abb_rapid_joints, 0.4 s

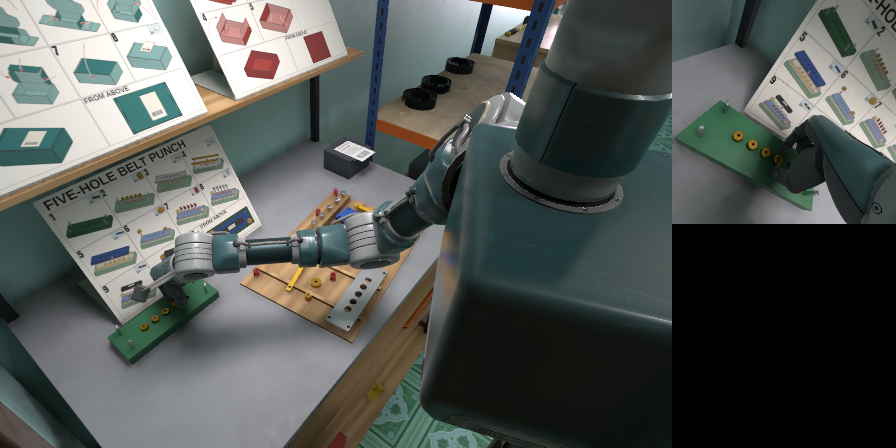R joints 26 20 -34 82 1 -68 55, 614 -148 40, 3 3 -100, 93 -36 2, 12, tips 15 28 124, 15 66 125, 7 44 71, -10 40 63, -21 39 57. Torso joints 813. Base. Camera 141 264 736, 20 -73 -66, -96 -29 3
MoveAbsJ [25.8,19.9,-34.0,81.7,0.8,-68.2,54.6], vmax, fine, tool0;
g_MoveTo 11.6;
Set_thumb [15.0,28.4,124.0];
Set_index [15.3,65.9,125.4];
Set_middle [6.7,44.0,70.6];
Set_ring [-10.1,40.3,63.2];
Set_little [-21.4,39.5,57.5];
Set_torso [813.2];
Set_base [0.0,0.0,0.0];

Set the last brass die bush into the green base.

MoveAbsJ [26.0,20.5,-33.4,84.5,1.6,-70.7,53.9], vmax, fine, tool0;
g_MoveTo 15.2;
Set_thumb [15.0,25.3,124.0];
Set_index [15.3,67.9,125.4];
Set_middle [6.1,43.9,73.5];
Set_ring [-10.0,40.3,66.3];
Set_little [-21.3,39.4,59.1];
Set_base [0.0,-0.1,0.0];
